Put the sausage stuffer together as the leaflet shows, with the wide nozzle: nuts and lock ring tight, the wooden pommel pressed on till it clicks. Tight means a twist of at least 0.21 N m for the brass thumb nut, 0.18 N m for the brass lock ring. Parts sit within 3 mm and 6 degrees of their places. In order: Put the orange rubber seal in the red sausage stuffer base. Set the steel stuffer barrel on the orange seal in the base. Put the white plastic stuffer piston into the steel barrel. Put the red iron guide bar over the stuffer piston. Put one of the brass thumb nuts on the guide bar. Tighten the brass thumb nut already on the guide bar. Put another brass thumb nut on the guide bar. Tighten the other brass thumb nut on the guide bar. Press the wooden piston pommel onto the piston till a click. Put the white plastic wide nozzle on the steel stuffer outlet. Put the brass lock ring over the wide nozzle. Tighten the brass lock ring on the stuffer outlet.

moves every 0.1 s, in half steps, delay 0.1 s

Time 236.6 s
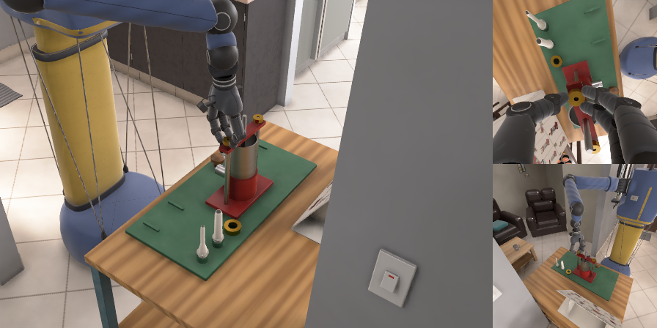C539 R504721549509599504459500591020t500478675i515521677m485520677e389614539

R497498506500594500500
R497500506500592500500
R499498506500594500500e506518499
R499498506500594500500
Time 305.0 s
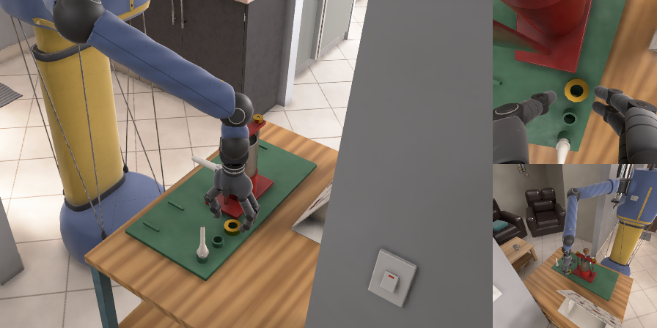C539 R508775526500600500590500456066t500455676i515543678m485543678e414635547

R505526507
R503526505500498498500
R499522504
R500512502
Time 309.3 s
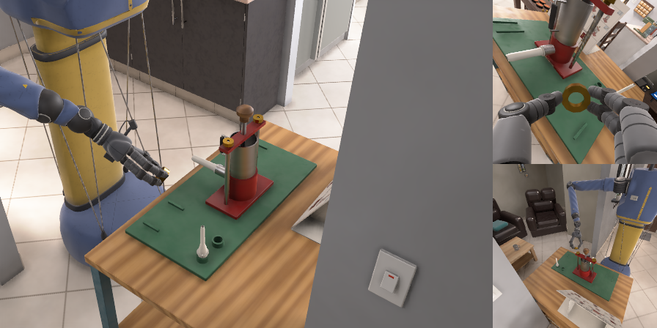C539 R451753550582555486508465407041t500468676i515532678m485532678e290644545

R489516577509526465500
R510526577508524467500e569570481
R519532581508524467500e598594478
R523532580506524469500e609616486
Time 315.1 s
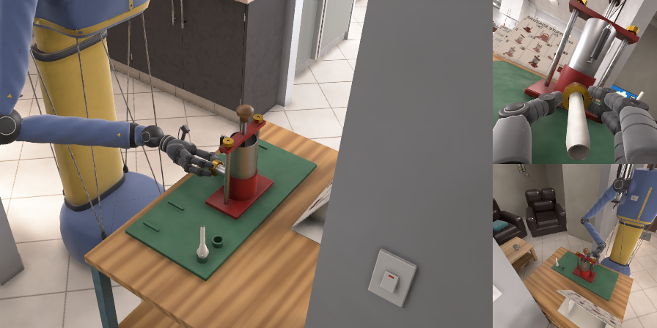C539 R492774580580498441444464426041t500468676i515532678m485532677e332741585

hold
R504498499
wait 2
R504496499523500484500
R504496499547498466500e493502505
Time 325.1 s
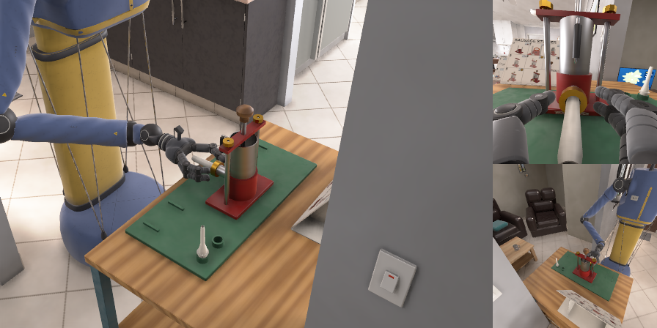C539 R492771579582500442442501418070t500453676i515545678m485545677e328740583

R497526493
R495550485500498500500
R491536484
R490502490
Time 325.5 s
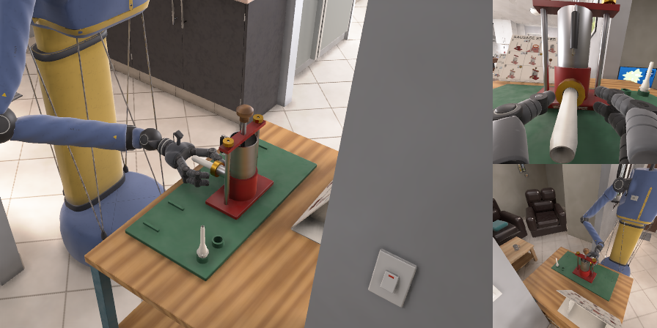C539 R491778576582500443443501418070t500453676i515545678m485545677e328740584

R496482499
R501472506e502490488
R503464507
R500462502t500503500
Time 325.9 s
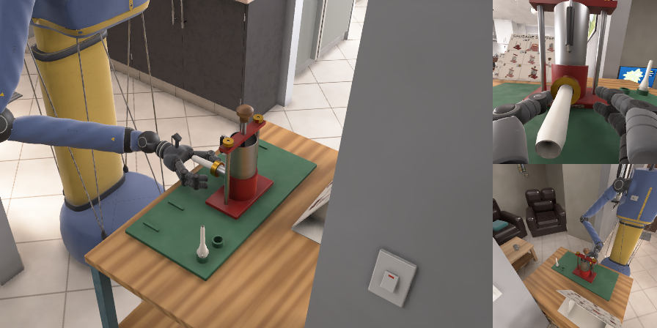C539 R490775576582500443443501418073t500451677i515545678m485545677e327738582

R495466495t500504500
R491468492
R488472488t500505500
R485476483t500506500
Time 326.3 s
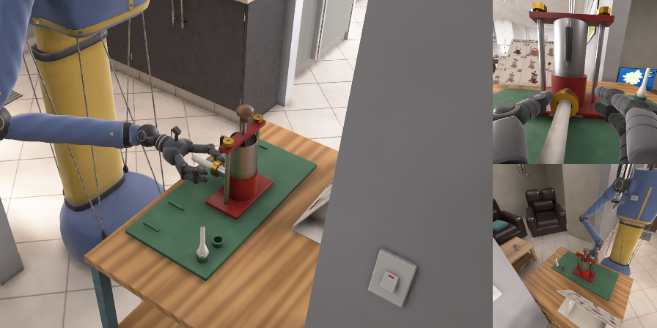C539 R490769575582500443443501418073t500450677i515545678m485545677e326736580

R484484479
R482490478t500506499e483476481
R480496476t500507499e483476481
R480500476e483480484
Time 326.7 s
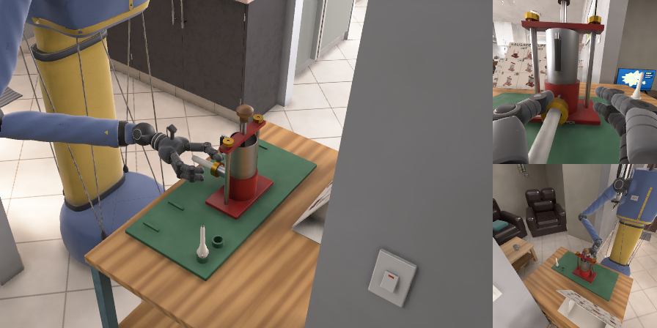C539 R486765570582500443443502418072t500452677i515545678m485545677e322731576

R488492490498500502500t500505500e488488490
R501480506e499494494
R518484532t500499500e517512507
R531504549t500496500e532530524
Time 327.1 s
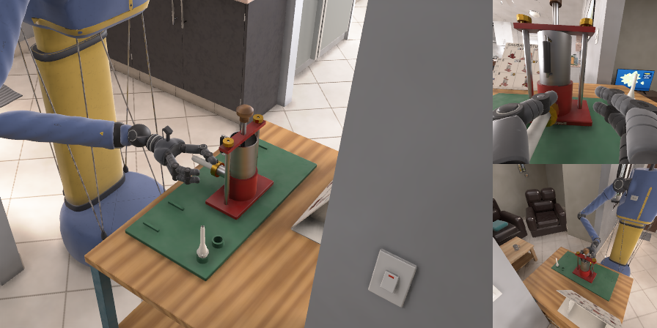C539 R485763568582500443443501418065t500458676i515545678m485545677e322731576

R537534554e538544536
R530558544t500497500e535544539
R513568519e519530530
R495562495e503512515
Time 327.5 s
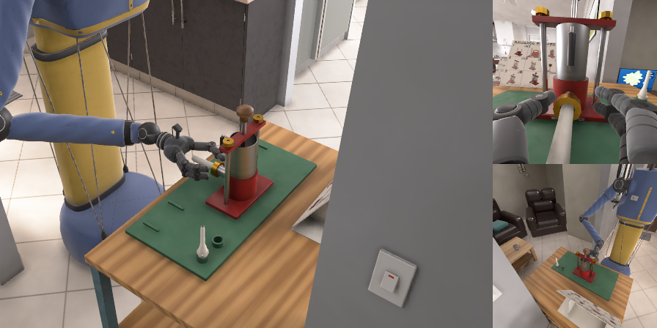C539 R492772578582500443443501418069t500454676i515545678m485545677e329740583

R487534485
R490504490
R496480497
R503470505
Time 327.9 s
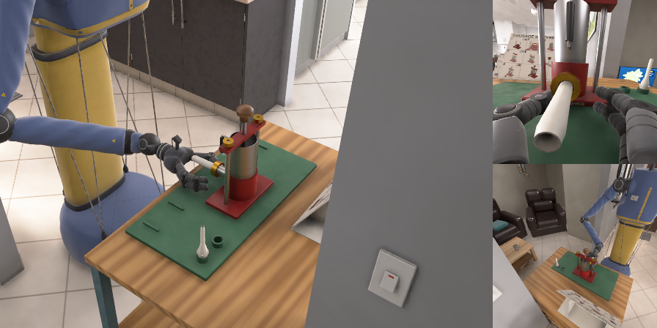C539 R490778575582500443443501418071t500452676i515545678m485545677e327739583

R503464505t500502500
R500464502t500503500
R494466497t500504500
R491468492t500505500e492482480
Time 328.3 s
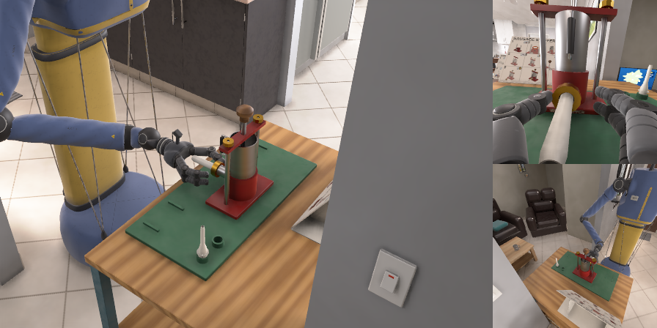C539 R491771576582500443443501418073t500450677i515545678m485545677e326738582

R488472488e490478478
R487476483t500506500
R484482479t500507500
R480488476t500508500
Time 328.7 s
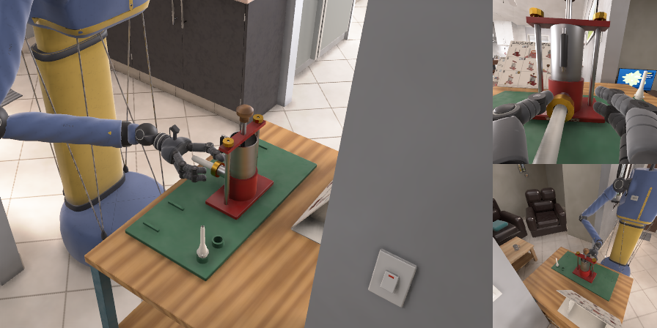C539 R489766573582500443443501418073t500450677i515545678m485545677e324734578

R478496475
R482500478t500507499
R490490490
R501480506
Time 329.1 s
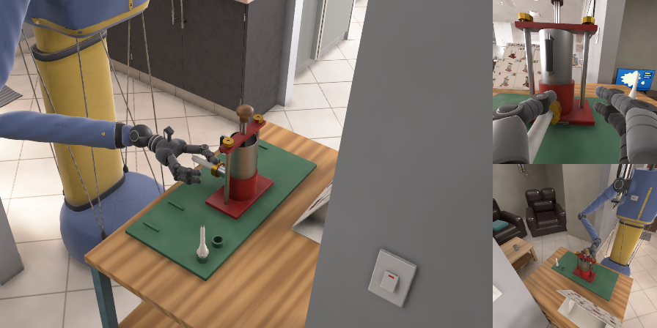C539 R485765567582500443443502418067t500457677i515545678m485545677e320730575

R519484530t500499500e519510506
R533504549t500496500e535528521
R537534554t500495500e540542534
R530558544e535542539
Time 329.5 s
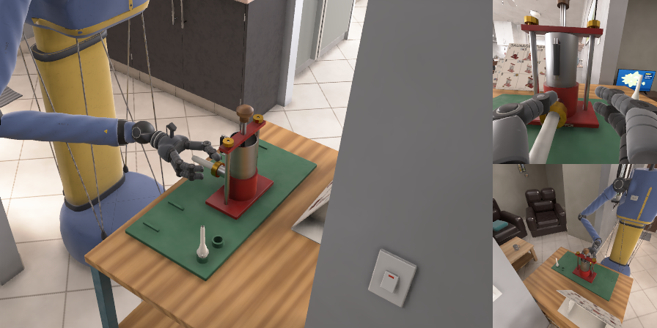C539 R489764574582500443443501418068t500456676i515545678m485545677e326736579

R512568521e521530530
R495560495e503512515
R487534485e494498499
R490504490
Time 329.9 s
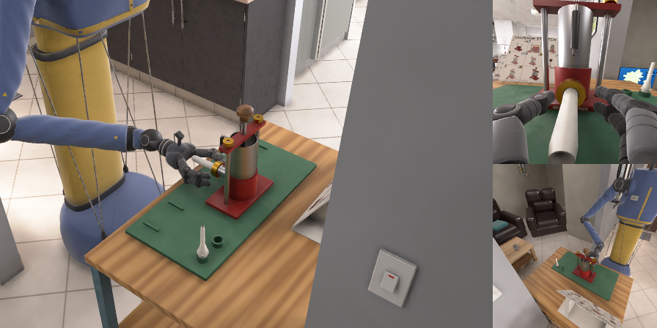C539 R491778576582500443443501418070t500453676i515545678m485545677e328740584

R496480499
R503470507
R503464505
R500464502t500503500
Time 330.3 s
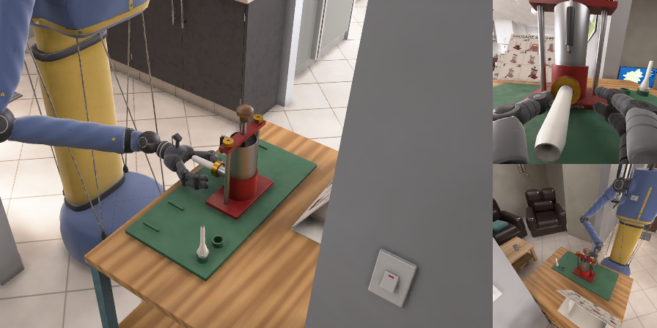C539 R491775576582500443443501418073t500451676i515545678m485545677e327739582

R494466497t500504500
R491468492
R489472486t500505500e488478479
R485478483t500506500e486476477
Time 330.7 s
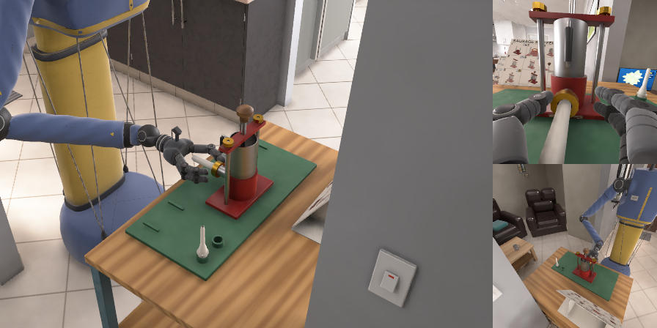C539 R490768574582500443443501418073t500450677i515545678m485545677e325736580

R483482481
R482490478t500507500
R481496474t500508500
R482500478
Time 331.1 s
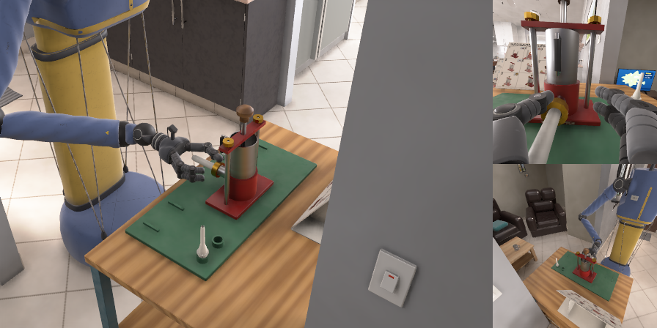C539 R487765570582500443443502418071t500452677i515545678m485545677e322732576

R488492490
R499482504
R519486528t500499499e519510506
R532504547t500496500e535528521
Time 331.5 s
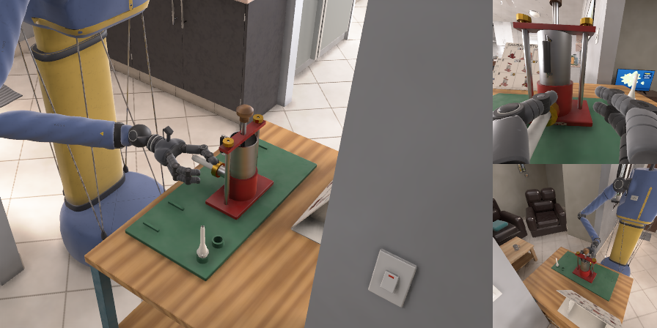C539 R486763568582500443443501418066t500458677i515545678m485545677e322731576

R535532553e540542534
R530552546t500497500e536542537
R517540530
R506514511
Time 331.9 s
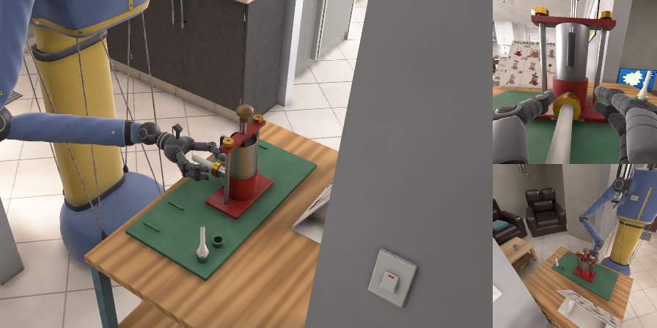C539 R492771578582500443443501418070t500453677i515545678m485545677e329739583

hold
hold
R495524495
R490546488
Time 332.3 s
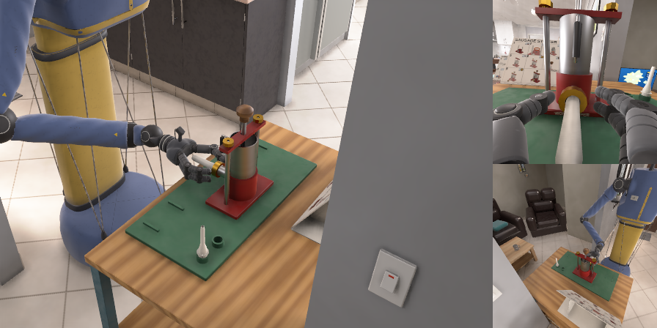C539 R493772578582500443443501418070t500453676i515545678m485545677e329740583

R489534486
R490502490
R496482497
R501472506e500490488
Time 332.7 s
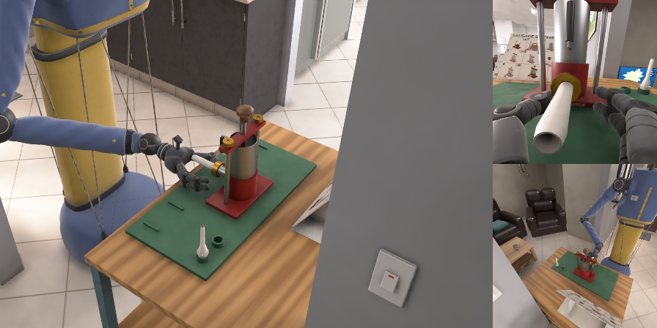C539 R491778575582500443443501418071t500452677i515545678m485545677e328740584

R503462507t500503500e503488486
R500462502t500504500e496488487
R495466495e492486486
R492468490t500505500e489484484
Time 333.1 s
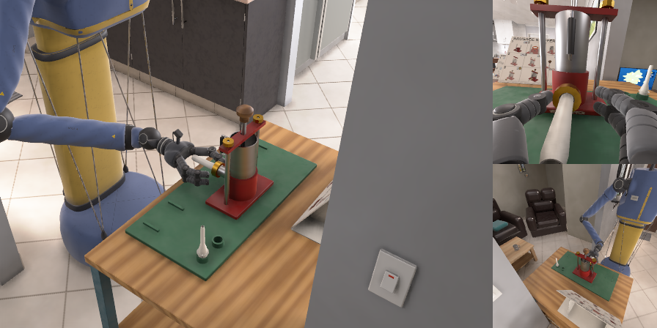C539 R491771575582500443443501418073t500450677i515545678m485545677e327737581

R488472488t500506500e487482483
R485476483e485480483
R484482479t500507499e483478482
R482488476t500507499e481478482
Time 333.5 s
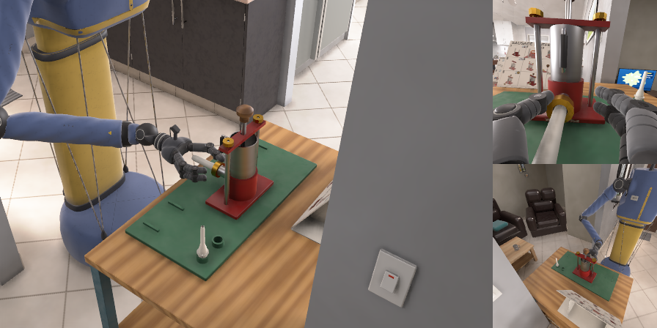C539 R489766572582500443443501418073t500451677i515545678m485545677e324733578

R479494474e481480482
R480498476t500507499e483482484
R490490488e490486490
R501480504e499494496
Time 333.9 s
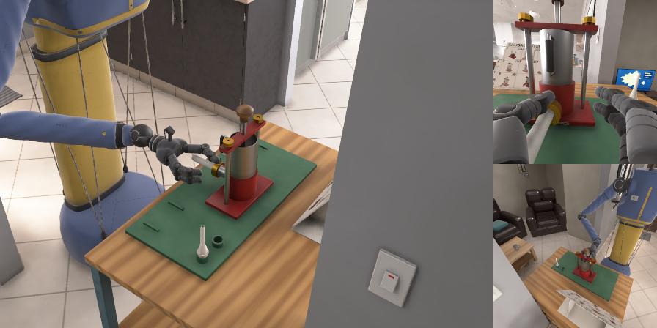C539 R485765567582500443443501418068t500456676i515545678m485545677e320730575

R519484530t500499500e519514510
R531504549t500496501e532532524
R535534553e540542536
R530552546e537542540
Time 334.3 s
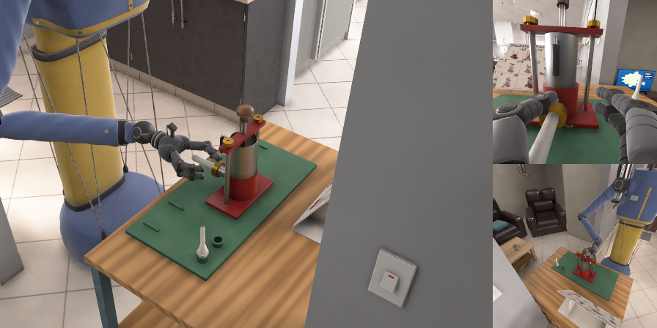C539 R490764573582500443443501418068t500455676i515545678m485545677e326736579

R517538528t500498500e521526526
R506514511t500499500e506508509
Re500498498
R497496504500500500500
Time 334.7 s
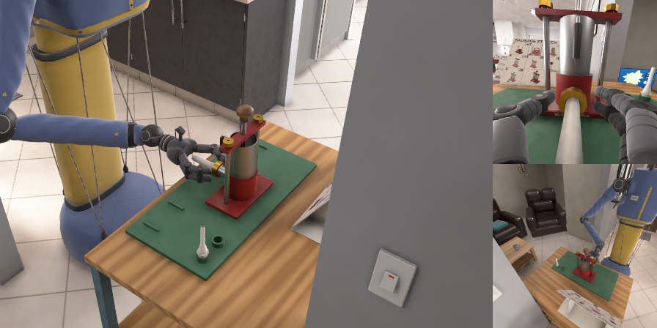C539 R493771578582500443443501418070t500453677i515545678m485545677e329739583

hold
R500496502498500500500t500504500i500496500m500496501
R502500502491500504500t500506499m500496500
R502502502481500513500t500503500i500497500m500497500
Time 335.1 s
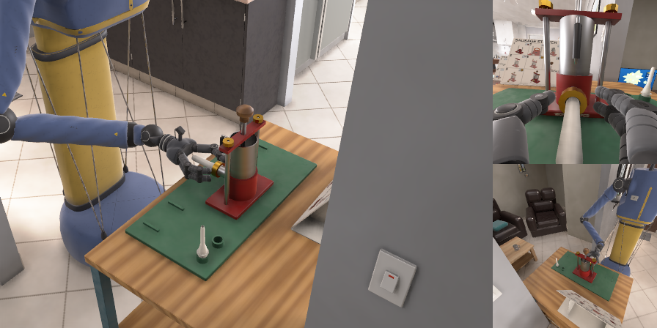C539 R493771578582499443443500418066t500455677i515544678m485544678e329739583

R503504505470500521500t500507499i500494499m500494499
R505506505463500525500t500499500i500499500m500499500e514496492
R505506505465500522500
R504504503475500516500
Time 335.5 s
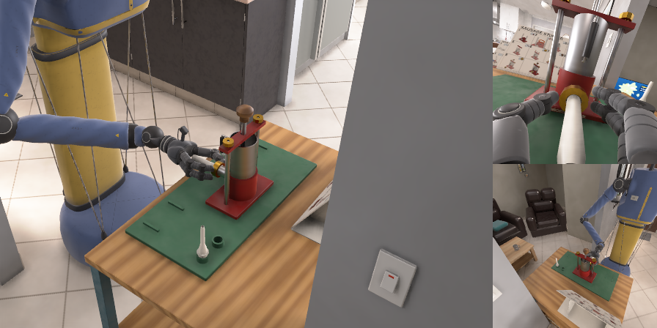C539 R494773578582499443445473421059t500459676i515540678m485540677e332739582

R500500502488500508500
R499496504497500504500i500501500
hold
hold
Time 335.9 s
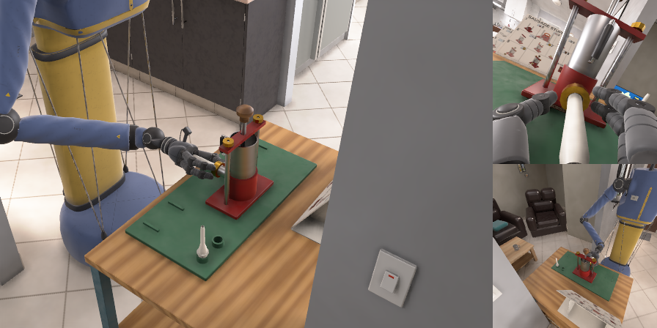C539 R494773578582499443447464424062t500457676i515541678m485541678e332739582

R500498502t500504500i500496500m500496500
Rt500511500i500488500m500488500
Rt500511500
Rt500502500i500499500m500499500
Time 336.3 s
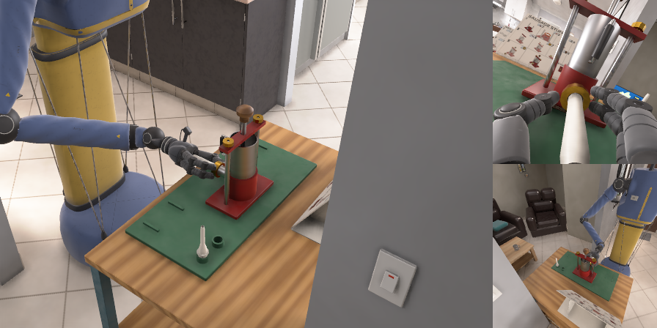C539 R494773578582499443447464424046t500465676i515532678m485533678e332739582

Rt500509498i500495499m500494499
Rt500519494i500487496m500486496
Rt500526491i500481494m500481494
hold
Rt500526492i500481495m500480495
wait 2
R498496502510500492500m500480494
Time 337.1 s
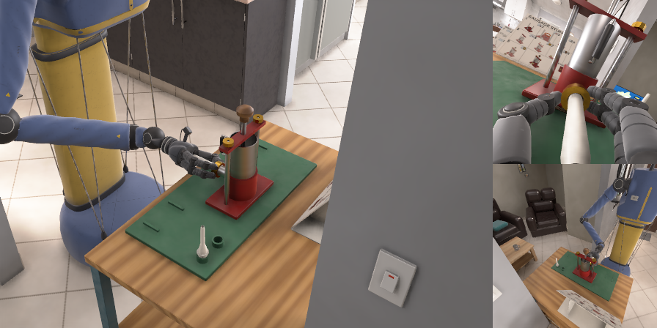C539 R494773578582499443446464424042t500467676i515531677m485531678e332739582

R500496502521500484500e498502502
R499496504526500481500
R499496504526500483500
R500496502516500489500
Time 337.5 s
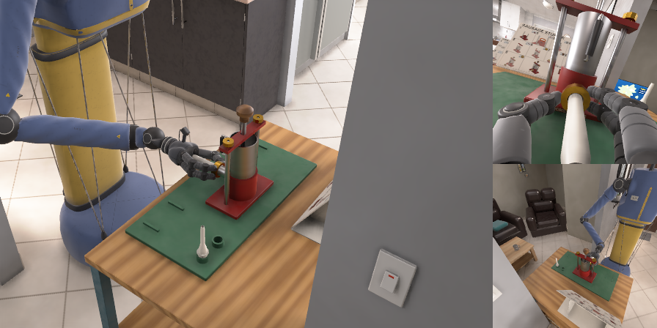C539 R494773578582499443443484419041t500467676i515530677m485531678e331740583

R497498504507500495500
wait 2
Rt500513497i500491498m500490498
Rt500499500i500499500m500499500
Rt500499500i500501500m500501500
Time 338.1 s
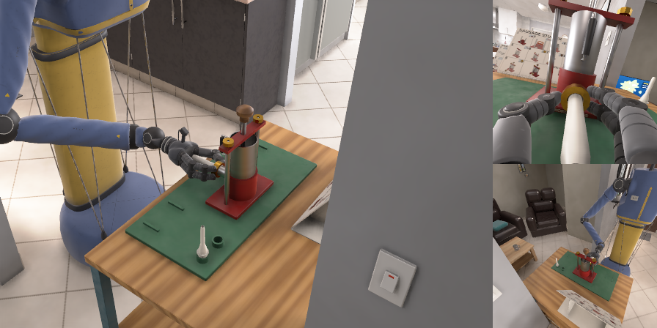C539 R494773578582499443443486419043t500466677i515530678m485531678e331740584

R500498502t500498500i500503500m500503500
Rt500497500i500504500m500504500
Rt500493500i500509500m500508500
Rt500491500i500509500m500508500
